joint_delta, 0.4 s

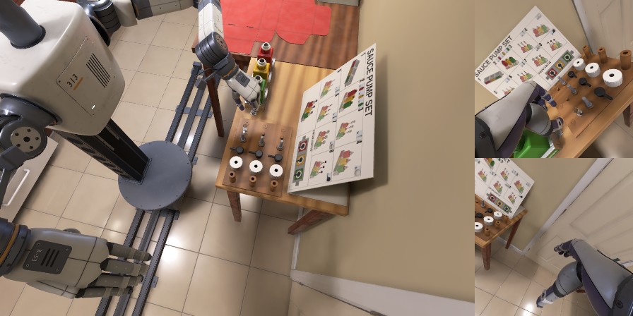R joints 16 112 13 113 106 -74 28, 431 -396 1194, 0 0 -100, 100 0 0, 96, tips 15 -12 123, 21 106 124, 4 106 125, -13 107 122, -28 104 102. L joints 81 43 -80 116 49 -73 61, 560 102 957, 8 -2 -100, -96 26 -9, 15, tips 15 -26 124, 15 -68 125, 7 -43 74, -10 -40 66, -22 -39 60. Torso joints 651. Base. Camera 656 -356 1626, -12 38 -92, 97 23 -3

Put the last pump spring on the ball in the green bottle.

R501500500501500500501500t500500500 L477431482446500482510501t500500500i500500500m500500500l500500500 B500500500
